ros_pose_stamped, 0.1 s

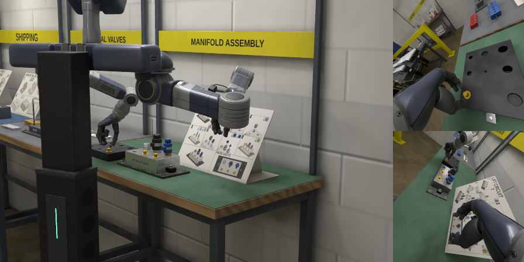R 374 -313 199, -1 0 -100, 59 81 0, 43, tips 15 18 124, 24 75 125, 6 76 125, -10 40 66, -22 39 59. L 505 288 79, -1 0 -100, 18 -98 0, 25, tips 15 -27 124, 24 -67 125, 6 -67 126, -10 -40 66, -21 -39 59. Base. Camera -1443 -1138 571, 88 45 -18, 45 -89 0
right_pose: {position: {x: 0.3744, y: -0.3135, z: 0.1989}, orientation: {x: -0.312, y: -0.950, z: 0.002, w: 0.003}}
right_gripper: {position: 0.0427}
right_thumb: {thumb_x: 0.0150, thumb_y: 0.0178, thumb_z: 0.1242}
right_index: {index_x: 0.0239, index_y: 0.0753, index_z: 0.1252}
right_middle: {middle_x: 0.0062, middle_y: 0.0757, middle_z: 0.1254}
right_ring: {ring_x: -0.0099, ring_y: 0.0399, ring_z: 0.0661}
right_little: {little_x: -0.0217, little_y: 0.0389, little_z: 0.0592}
left_pose: {position: {x: 0.5047, y: 0.2882, z: 0.0793}, orientation: {x: 0.996, y: 0.091, z: -0.003, w: 0.000}}
left_gripper: {position: 0.0253}
left_thumb: {thumb_x: 0.0148, thumb_y: -0.0267, thumb_z: 0.1243}
left_index: {index_x: 0.0237, index_y: -0.0671, index_z: 0.1252}
left_middle: {middle_x: 0.0061, middle_y: -0.0669, middle_z: 0.1255}
left_ring: {ring_x: -0.0100, ring_y: -0.0404, ring_z: 0.0659}
left_little: {little_x: -0.0213, little_y: -0.0390, little_z: 0.0592}
base: {forward: 0.0000, left: 0.0000, turn_left: 0.000}

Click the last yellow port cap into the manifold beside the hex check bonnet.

right_pose: {position: {x: 0.3741, y: -0.3138, z: 0.1989}, orientation: {x: -0.312, y: -0.950, z: 0.001, w: 0.003}}
right_gripper: {position: 0.0424}
right_thumb: {thumb_x: 0.0151, thumb_y: 0.0179, thumb_z: 0.1242}
right_middle: {middle_x: 0.0062, middle_y: 0.0756, middle_z: 0.1253}
right_ring: {ring_x: -0.0100, ring_y: 0.0399, ring_z: 0.0656}
right_little: {little_x: -0.0213, little_y: 0.0386, little_z: 0.0585}
left_pose: {position: {x: 0.5059, y: 0.2928, z: 0.0757}, orientation: {x: 0.995, y: 0.099, z: -0.001, w: 0.001}}
left_gripper: {position: 0.0248}
left_thumb: {thumb_x: 0.0149, thumb_y: -0.0266, thumb_z: 0.1243}
left_index: {index_x: 0.0237, index_y: -0.0667, index_z: 0.1258}
left_ring: {ring_x: -0.0100, ring_y: -0.0405, ring_z: 0.0658}
left_little: {little_x: -0.0210, little_y: -0.0390, little_z: 0.0592}
base: {forward: 0.0000, left: 0.0001, turn_left: 0.000}
